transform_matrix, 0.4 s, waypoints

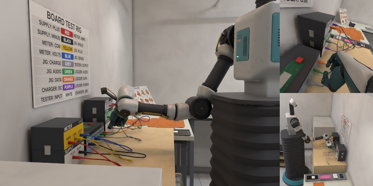R 554 -315 936, 44 -7 -90, -20 -98 -2, 4, tips 17 33 107, 18 61 108, 7 44 74, -10 41 66, -21 39 59. Base. Camera 501 801 1198, -8 -99 -8, -100 8 -1
matrix: 0.877 -0.203 0.436 0.554 -0.190 -0.979 -0.073 -0.315 0.441 -0.019 -0.897 0.936; gripper: 0.004; thumb: 0.017 0.033 0.107; index: 0.018 0.061 0.108; middle: 0.007 0.044 0.074; ring: -0.010 0.041 0.066; little: -0.021 0.039 0.059
base: 0.000 0.000 0.000

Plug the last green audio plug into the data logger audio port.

matrix: 0.876 -0.211 0.433 0.550 -0.194 -0.977 -0.084 -0.317 0.441 -0.011 -0.897 0.949; gripper: 0.009; thumb: 0.017 0.028 0.108; index: 0.017 0.066 0.108; ring: -0.010 0.040 0.065; little: -0.022 0.039 0.060
